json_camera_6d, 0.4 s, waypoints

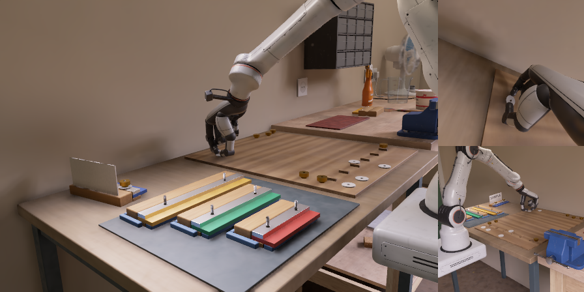R 6 31 1150, 4 97 23, -47 -18 86, 9, tips 25 44 155, 25 87 157, 9 62 92, -14 58 82, -31 58 74. Camera 317, -4 -97 -24
{"arm": {"position": [0.006, 0.031, 1.150], "rotation": [-0.879, 0.146, -0.453, -0.474, -0.179, 0.862], "gripper": 0.009, "thumb": [0.025, 0.044, 0.155], "index": [0.025, 0.087, 0.157], "middle": [0.009, 0.062, 0.092], "ring": [-0.014, 0.058, 0.082], "little": [-0.031, 0.058, 0.074]}}

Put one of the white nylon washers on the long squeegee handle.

{"arm": {"position": [0.004, -0.022, 1.136], "rotation": [-0.879, 0.145, -0.454, -0.474, -0.179, 0.862], "gripper": 0.000, "thumb": [0.026, 0.050, 0.152], "index": [0.026, 0.081, 0.154], "middle": [0.009, 0.064, 0.089], "ring": [-0.014, 0.060, 0.079], "little": [-0.031, 0.060, 0.072]}}
